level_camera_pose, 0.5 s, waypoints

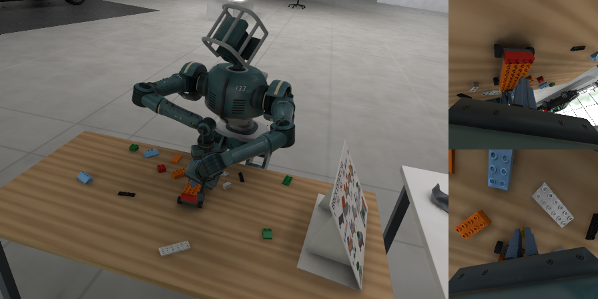R -23 795 1170, 0 100 0, 95 0 30, 8. L -59 729 993, -32 76 56, -89 -44 9, 0. Base. Camera 828, 4 50 86, 100 -7 0
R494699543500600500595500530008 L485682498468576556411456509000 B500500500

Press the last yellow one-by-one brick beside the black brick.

R488682536500600501589500545000 L485689498468576556411456509001
